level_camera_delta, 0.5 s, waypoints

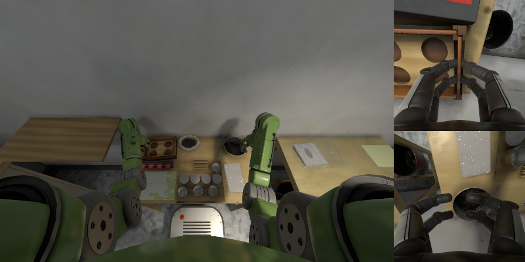R 304 697 353, 0 100 0, -100 0 9, 22, tips 18 -19 131, 18 19 131, -18 19 131, -18 -19 131. L -361 809 422, 0 100 0, -100 0 -9, 0, tips 18 7 146, 18 -8 146, -18 -8 145, -18 7 145. Base. Head 0 55. Camera 856, 0 82 57, 100 0 0

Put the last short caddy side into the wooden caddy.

R428526521494541502501i500500500m500500500r500500500 L498456503500501500505t500504500i500497500m500497500r500503500
